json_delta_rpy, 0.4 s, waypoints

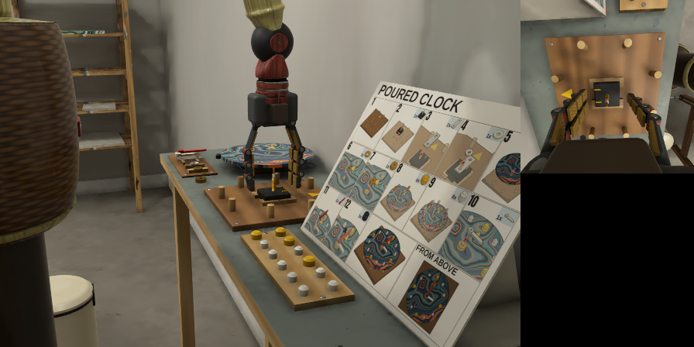R 573 -17 52, 0 0 -100, -100 1 0, 82. Base. Camera 200 -1029 369, 31 91 -27, 95 -32 -1

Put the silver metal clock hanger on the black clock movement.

{"arm": {"position": {"x": -24.2, "y": 141.1, "z": 16.2}, "rotation": {"roll": 0.2, "pitch": -0.4, "yaw": 1.3}}, "base": {"forward": 0.0, "left": 0.1, "turn_left": 0.0}}
